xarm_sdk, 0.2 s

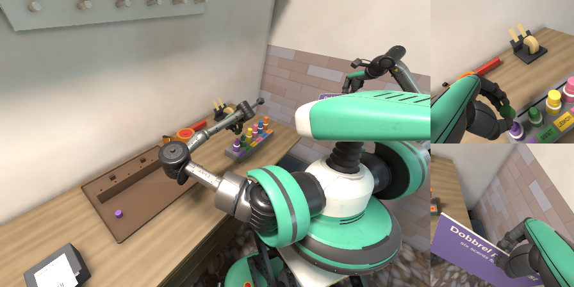R 395 -394 342, 0 0 -100, 94 -34 0, 0, tips 15 39 124, 22 52 126, 6 52 125, -10 43 56, -22 42 51. L 538 66 165, 10 -27 -96, -95 -30 -2, 17, tips 15 -29 124, 23 -62 125, 6 -60 125, -10 -43 56, -22 -42 51. Base. Camera -159 440 717, 72 -27 -63, -34 -94 2
right.set_servo_cartesian([394.9, -394.2, 342.2, 179.9, 0.1, 70.4])
right.set_gripper_position(0)
right.move_thumb(14.6, 39.2, 123.7)
right.move_index(22.1, 52.0, 125.8)
right.move_middle(5.6, 52.4, 125.1)
right.move_ring(-10.1, 43.1, 55.9)
right.move_little(-21.8, 41.6, 50.8)
left.set_servo_cartesian([537.6, 66.2, 165.5, -179.0, -16.6, -72.8])
left.set_gripper_position(148)
left.move_thumb(15.4, -29.5, 124.4)
left.move_index(23.5, -62.4, 125.1)
left.move_middle(5.8, -59.8, 125.1)
left.move_ring(-10.0, -43.1, 55.9)
left.move_little(-22.1, -41.6, 50.5)
base.move(0.0, 0.0, 0.0)

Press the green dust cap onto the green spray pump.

right.set_servo_cartesian([395.0, -394.4, 342.5, 179.9, 0.1, 70.4])
right.move_thumb(17.0, 60.2, 114.8)
right.move_index(20.1, 39.5, 120.4)
right.move_middle(5.2, 43.9, 120.7)
right.move_ring(-10.4, 42.5, 56.2)
right.move_little(-21.5, 41.6, 50.8)
left.set_servo_cartesian([545.9, 27.0, 156.1, -179.0, -16.6, -74.3])
left.set_gripper_position(14)
left.move_thumb(17.4, -51.5, 116.4)
left.move_index(21.5, -50.4, 121.1)
left.move_middle(5.7, -49.8, 120.2)
left.move_ring(-10.1, -43.2, 55.8)
left.move_little(-21.8, -41.6, 50.4)
base.move(-0.1, 0.1, 0.0)
